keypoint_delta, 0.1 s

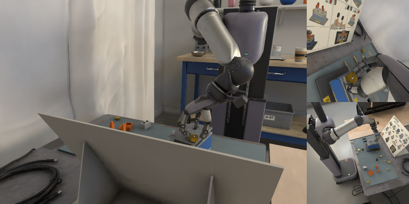R 113 270 549, 0 100 0, -98 0 20, 27, tips 13 20 104, 19 59 105, 5 59 105, -8 34 52. Base. Camera 1146, 0 31 95, 100 0 0

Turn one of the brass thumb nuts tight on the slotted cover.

R500487501495500521505500481t500500500i500500500m500500500r500499503 B500500500
